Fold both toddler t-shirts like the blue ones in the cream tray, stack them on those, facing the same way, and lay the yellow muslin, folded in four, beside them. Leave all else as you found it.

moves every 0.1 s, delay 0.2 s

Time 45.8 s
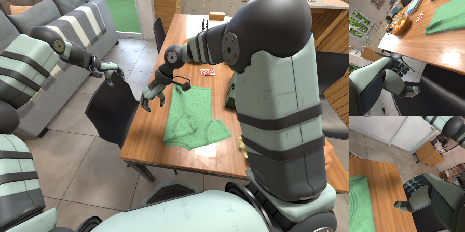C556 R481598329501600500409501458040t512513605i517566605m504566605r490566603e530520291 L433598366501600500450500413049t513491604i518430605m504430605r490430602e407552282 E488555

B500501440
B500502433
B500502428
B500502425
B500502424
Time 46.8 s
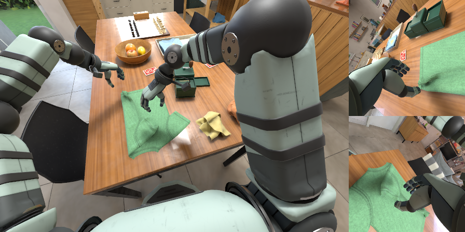C556 R481598328501600500409500458040t512513605i517566605m504566605r490566603e530520290 L433598366500600500450500413049t513491604i518430605m504430605r490430602e408552283 E488555

B500501470
B500500484
hold
hold
hold
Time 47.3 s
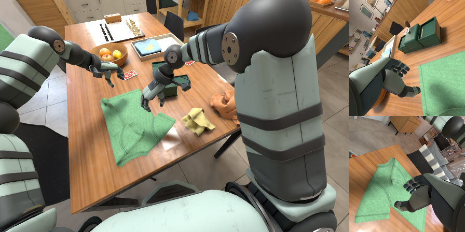C556 R481598329501600500409500458040t512513605i517566605m504566605r490566603e528520291 L433598366500600500450500413049t513491604i518430605m504430605r490430602e406552281 E488555

hold
hold
E502500
E519500
E546500
E572500
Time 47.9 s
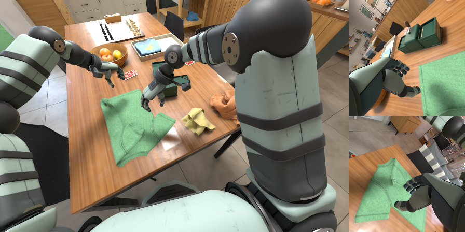C556 R485598329501600500408501461040t512513605i517566605m504566605r490566603e531520290 L438598368501600500447500415049t513491604i518430605m504430605r490430602e408552284 E490555

E581500
E568500
hold
hold
hold
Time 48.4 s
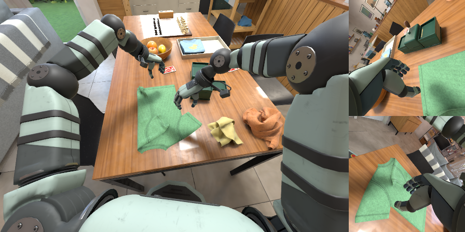C556 R517598329501600500400501493040t512513605i517566605m504566605r490566603e548520277 L485598381500600500423500437049t513491604i518430605m504430605r490430602e430552311 E509555

hold
hold
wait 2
Rt500498500i500502500m500502500r500502500 L490500498501501500500t500496500i500503500m500503500r500503500
L478500497501503501500t500495500i500507500m500507500r500507500
R500500499500499500500 L467502496501504501500t500495500m500505500r500505500
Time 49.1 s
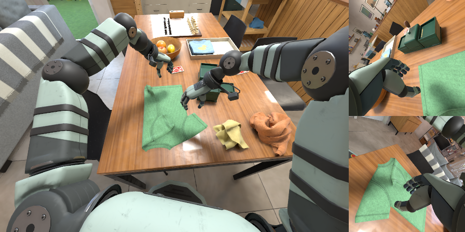C556 R519598329501600500400501495040t512513605i517566605m504566605r490566603e549520276 L488598381500600500421500439049t513491604i518430605m504430605r490430602e431553312 E510555

R501501499500498500500 L461505496502505501500t500495500i500505500m500505500r500505500
R502503499500498500500 L460508497502505501500t500496500i500505500m500505500r500505500
R502504499500498501500 L463509497501505501500t500496500
R503504499500497501500 L467511497501505501500t500496500
R504504499501496500500 L470513497501505501500t500493499i500504499m500502499
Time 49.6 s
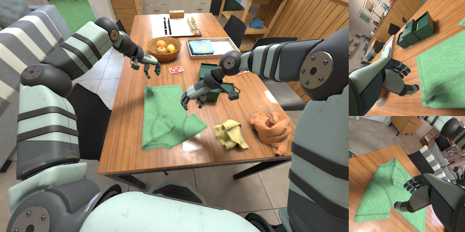C556 R520599329501600500400500492044t512511605i518567605m503568605r490567603e550521277 L470601381499600503416500445034t513485604i517439605m504438605r490438602e418554308 E510555

R503505499501496500500 L474515498501505501500t499500500i500501500m500501500
R503505499500495500500 L475517499501505501500t500499500i500499500
R504506499500495500500 L479518499501505500500t500501500e495512500
R505506499500495500500 L482521499500504501500i500499500e498513502
R506508499500494500500 L485528500499505503500
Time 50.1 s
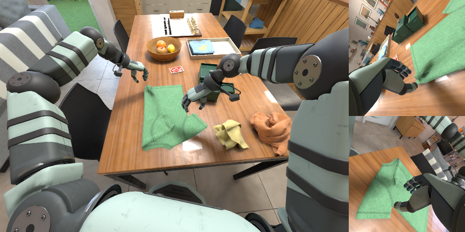C556 R521602329500600500401500485044t512511605i518567605m503568605r490567603e551524280 L454610380498600505412500453028t513481604i517441605m504441605r490440602e412558306 E510555

R508510500500493500500 L489532500498505505500
R508511500500493500500 L497525501498503505500
R507511500500494501500 L506514501499502503500
R506510499500494501500 L520506501
R505510499500495500500 L532502503
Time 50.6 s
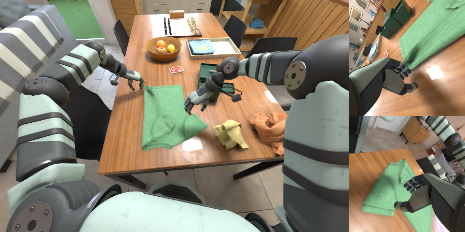C556 R524607329500600500404500473044t512511605i518567605m503568605r490567603e553528284 L448623381492600502409494460028t513481604i517440605m504441605r490440602e416562308 E510555

R504510499500496500500 L541499504
R504510499500496500500 L542499504
R504509500501496500500e507508505 L540498504
R503508499501497500500e508506504 L537497504501500498500
R503507498500498500500 L535494503501500497500
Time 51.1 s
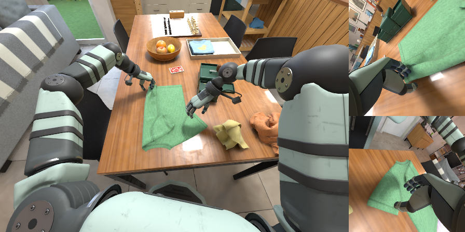C556 R527613330500600500407500464044t512511605i518567605m503568605r490567603e555533287 L468624384492600502408493461028t513481604i517440605m504441605r490440602e426563313 E510555

R502507499500497500500 L534493503502500496500
R502507499 L534493503502500497500
R502507499500498500500 L534495503501499497500
R502507499 L534497503e532505505
R501507499 L534498503e537505505
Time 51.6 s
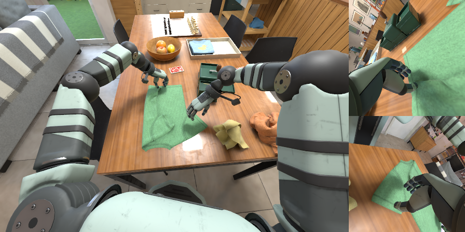C556 R528617330500600500408500461044t512511605i518567605m503568605r490567603e556535288 L485622386497600504408499461028t513481604i517440605m504441605r490440602e437563316 E510555

R501507499 L532499502e539504503
R501506498 L529499502
R500505498 L522500501
R500503499 L515499500
L507499499
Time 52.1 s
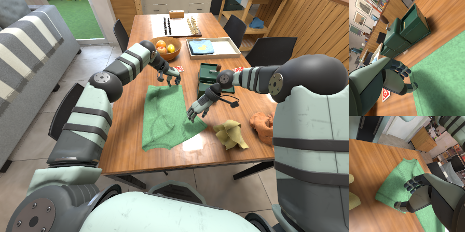C556 R528621330500600500408500460044t512511605i518567605m503568605r490567603e555537289 L502622389498600504408500460028t513481604i517440605m504441605r490440602e455565317 E510555

L502499498
L500499497
hold
R500500499
R500502499 L500502497
